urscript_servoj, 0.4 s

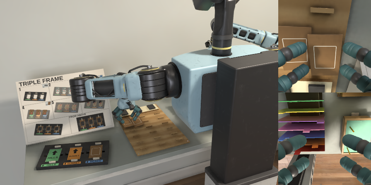R joints 81 59 -64 121 -85 108 -28, 399 -214 240, 0 1 -100, 0 -100 -1, 45, tips 19 -30 115, 19 30 115, -19 30 115, -19 -30 115. L joints 74 53 -94 102 77 -76 -37, 461 229 27, 0 0 -100, -5 100 0, 44, tips 19 30 115, 19 -30 115, -19 -30 115, -19 30 115. Torso joints 698. Base. Camera -674 511 726, 87 -27 -42, -32 -95 -5
servoj([1.4057, 1.0217, -1.1155, 2.1091, -1.4841, 1.8767, -0.4905]) # right
rq_move(153) # right
set_thumb([0.019, -0.030, 0.115]) # right
set_index([0.019, 0.030, 0.115]) # right
set_middle([-0.019, 0.030, 0.115]) # right
set_ring([-0.019, -0.030, 0.115]) # right
servoj([1.2983, 0.9239, -1.6367, 1.7721, 1.3485, -1.3284, -0.6401]) # left
rq_move(154) # left
set_thumb([0.019, 0.030, 0.115]) # left
set_index([0.019, -0.030, 0.115]) # left
set_middle([-0.019, -0.030, 0.115]) # left
set_ring([-0.019, 0.030, 0.115]) # left
set_torso([0.698])
set_base([0.000, 0.000, 0.0000])

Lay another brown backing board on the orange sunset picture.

servoj([1.4065, 1.0212, -1.1152, 2.1082, -1.4832, 1.8778, -0.4906]) # right
set_middle([-0.019, 0.031, 0.115]) # right
set_ring([-0.019, -0.030, 0.114]) # right
servoj([1.2837, 0.9091, -1.6787, 1.7447, 1.3311, -1.2759, -0.6399]) # left
set_index([0.019, -0.030, 0.114]) # left
set_base([0.000, 0.000, -0.0001])
